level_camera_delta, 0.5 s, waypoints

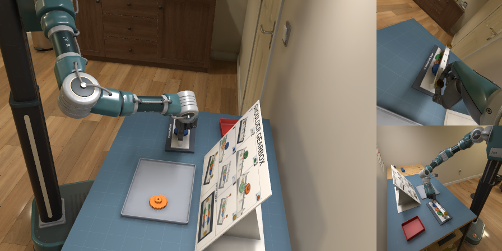R 24 738 1005, 0 100 -1, 9 1 100, 10, tips 17 30 106, 18 64 107, 6 45 62, -10 42 56, -22 42 51. Base. Camera 801, 4 57 82, 100 -7 0

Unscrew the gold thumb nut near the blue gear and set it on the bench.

R499502505501397501490t501514494i502488494m500500500r500499501l501500501 B500500500
